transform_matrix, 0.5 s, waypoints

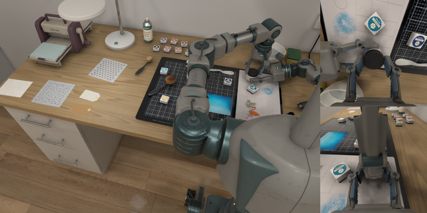R 630 34 27, -10 93 -36, 99 12 1, 45. L 628 39 62, 0 1 -100, -16 99 1, 50. Base. Camera -278 200 788, 61 21 -77, 30 -95 -2
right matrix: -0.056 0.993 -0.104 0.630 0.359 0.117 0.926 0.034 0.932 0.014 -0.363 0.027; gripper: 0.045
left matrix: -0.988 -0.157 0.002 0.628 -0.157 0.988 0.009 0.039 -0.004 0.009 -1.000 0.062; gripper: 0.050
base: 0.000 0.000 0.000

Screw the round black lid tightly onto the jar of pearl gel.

right matrix: -0.058 0.991 -0.119 0.629 0.360 0.132 0.924 0.035 0.931 0.011 -0.364 0.026; gripper: 0.030
left matrix: -0.999 -0.033 0.003 0.628 -0.033 0.999 0.001 0.038 -0.003 0.001 -1.000 0.063; gripper: 0.036
